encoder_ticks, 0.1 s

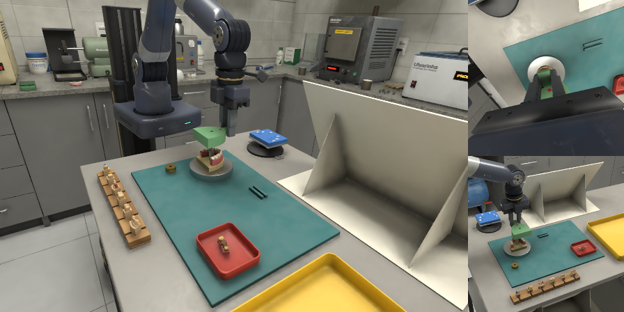R joints 4 41 72 0 66 -87, 575 -36 127, 1 -1 -100, 99 -12 1, 21. Torso joints 500. Camera 1068 -458 375, -66 60 -45, 65 75 5
2093,2515,2868,2045,2804,1061,21,500

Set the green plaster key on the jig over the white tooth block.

2084,2515,2908,2045,2765,1075,0,500
